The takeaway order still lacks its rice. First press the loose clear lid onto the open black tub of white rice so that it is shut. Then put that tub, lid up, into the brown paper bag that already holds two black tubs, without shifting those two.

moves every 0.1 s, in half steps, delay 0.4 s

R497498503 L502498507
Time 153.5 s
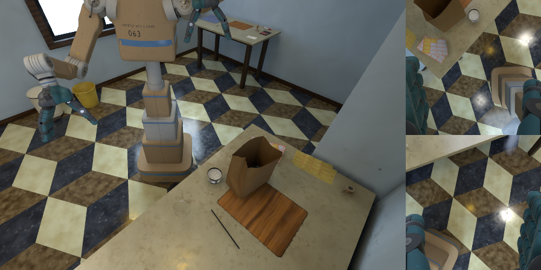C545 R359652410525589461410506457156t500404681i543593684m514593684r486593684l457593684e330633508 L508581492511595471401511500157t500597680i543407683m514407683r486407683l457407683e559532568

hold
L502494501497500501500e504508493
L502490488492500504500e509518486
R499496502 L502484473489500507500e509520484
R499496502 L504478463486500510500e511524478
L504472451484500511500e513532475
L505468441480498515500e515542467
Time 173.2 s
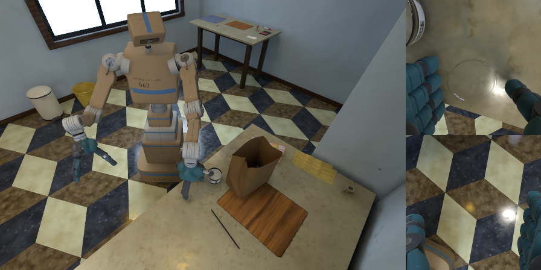C545 R359730410525589461410506457156t500404681i543593684m514593684r486593684l457593684e327712506 L490734389498600493471493405103t500566680i543437683m514437683r486437683l457437683e491676477

Lt500488500i500513500m500513500r500513500l500513500
Lt500488500i500512500m500512500r500512500l500512500
Lt500488500i500512500m500512500r500512500l500512500
Lt500501500i500512500m500499500r500501500l500512500
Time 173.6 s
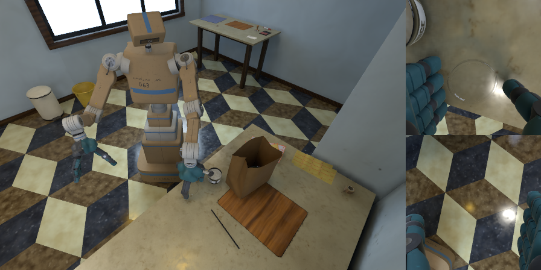C545 R359730410525589461410506457156t500404681i543593684m514593684r486593684l457593684e327712506 L490734389498600494471494405096t500562680i543441683m514441683r486441683l457441683e491675477

Lt500499500i500499500m500499500r500499500l500499500
Lt500497500i500498500m500498500r500498500l500498500
Lt500493500i500501500m500501500r500501500l500501500
hold
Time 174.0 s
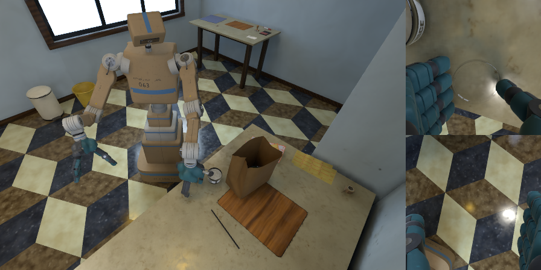C545 R359730410525589461410506457156t500404681i543593684m514593684r486593684l457593684e327712506 L490734388498600493471493405069t500550680i543456683m514456683r486456683l457456683e491675477

Lt500493499i500503500m500503500r500503500l500503500
hold
Li500503500m500503500r500503500l500503500
Lt500495500
Lt500494500i500503500m500503500r500503500l500503500
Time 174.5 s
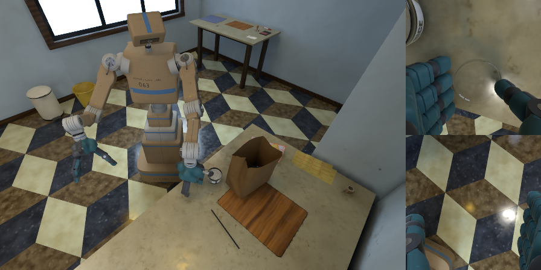C545 R359730410525589461410506457156t500404681i543593684m514593684r486593684l457593684e327712506 L490734388498600493471493405066t500548680i543456683m514456683r486456683l457456683e491676477

hold
L502490507500502500500t500492499i500504500m500504500r500504500l500504500
L504476508500504500500
L510456509500508500500t500490498i500505499m500504499r500504499l500505499
L517438514500510500500
L529432520500518500500
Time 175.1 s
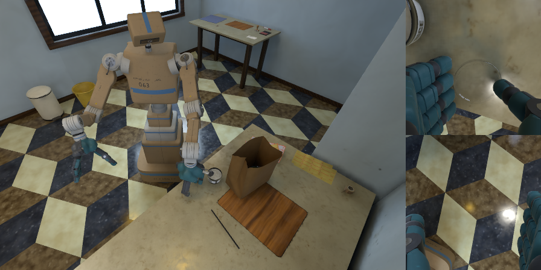C545 R359730410525589461410506457156t500404681i543593684m514593684r486593684l457593684e327712506 L490734388498600493471493405064t500546680i543457684m514457684r486457684l457457684e491676477

L549438529500528500500
L562448535501534503500
L568454535501536503500
L567466534500538500500
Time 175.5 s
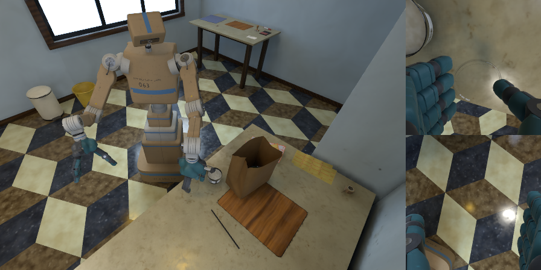C545 R359730410525589461410506457156t500404681i543593684m514593684r486593684l457593684e327712506 L492726389498600493466493406063t500546680i543458683m514458684r486458684l457458683e493675477

L559478532500538500500
L549490529502534501500
L541498524502530501500
L537506523500524500500
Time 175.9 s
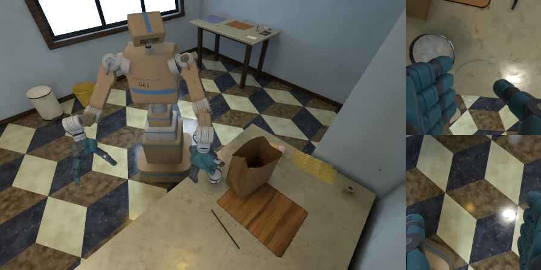C545 R359730410525589461410506457156t500404681i543593684m514593684r486593684l457593684e327712506 L505714396496600494442493419063t500546680i543458683m514458683r486458683l457458683e504675479

L537510523500514500500
L537514523
L532512519
L522508516500500500500
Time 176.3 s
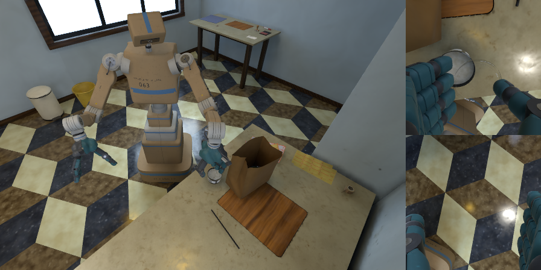C545 R359730410525589461410506457156t500404681i543593684m514593684r486593684l457593684e327712506 L515712401495600495425493434063t500546680i543458683m514458683r486458683l457458683e512675483

hold
L499498504
hold
hold
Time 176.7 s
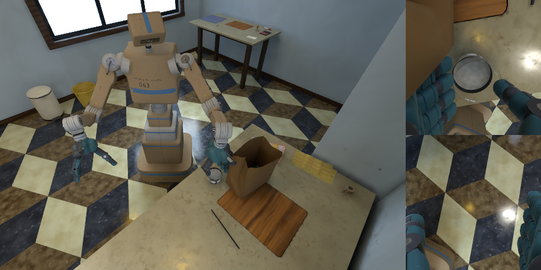C545 R359730410525589461410506456156t500404681i543593684m514593684r486593684l457593684e327712506 L523716405494600496421493439063t500546680i543458683m514458683r486458683l457458683e518678486

L501502503
L503506503
L501510503
L499506504
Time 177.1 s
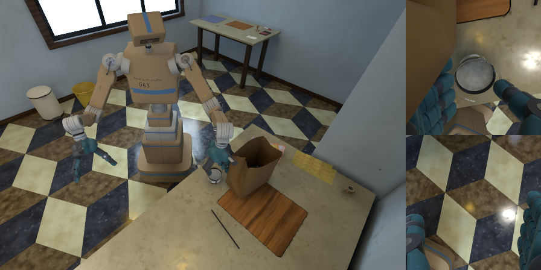C545 R359730410525589461410506457156t500404681i543593684m514593684r486593684l457593684e327712506 L524716405494600496421493439063t500546680i543458683m514458683r486458683l457458683e518678487

L499502504
hold
hold
hold
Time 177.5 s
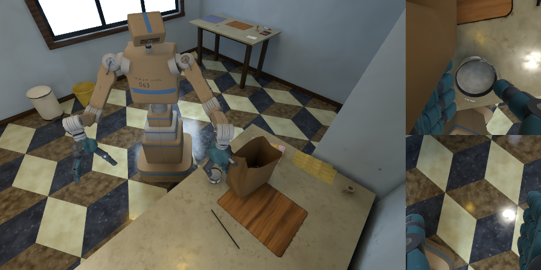C545 R359730410525589461410506457156t500404681i543593684m514593684r486593684l457593684e327712506 L524719405494600496421493439063t500546680i543458683m514458683r486458683l457458683e518679487

hold
hold
L496494505
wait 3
L501498503
